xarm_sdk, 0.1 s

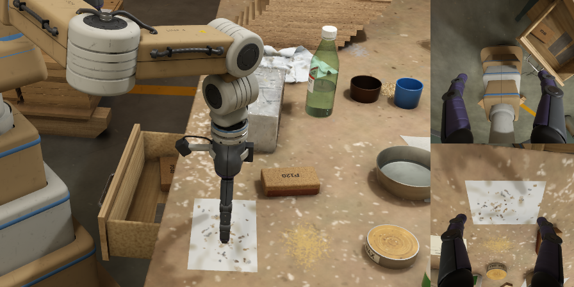R 209 -604 251, 2 1 -100, 68 73 2, 126, tips 0 -74 146, 0 74 147. L 284 -15 320, 0 0 -100, 0 -100 0, 126, tips 0 75 146, 0 -74 147. Camera -343 -1235 962, 52 63 -57, 78 -63 2
right.set_servo_cartesian([208.9, -604.3, 251.3, 178.9, 0.5, 137.1])
right.set_gripper_position(850)
right.move_thumb(0.0, -74.4, 146.1)
right.move_index(0.0, 73.7, 146.7)
left.set_servo_cartesian([283.7, -15.3, 320.0, -179.9, 0.1, 0.0])
left.set_gripper_position(850)
left.move_thumb(0.0, 74.6, 146.0)
left.move_index(0.0, -74.0, 146.6)

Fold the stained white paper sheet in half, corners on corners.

right.set_servo_cartesian([210.0, -602.4, 246.2, 179.9, 0.2, 138.2])
right.move_index(0.0, 73.6, 146.8)
left.set_servo_cartesian([283.7, -15.5, 319.8, -179.9, 0.0, 0.0])
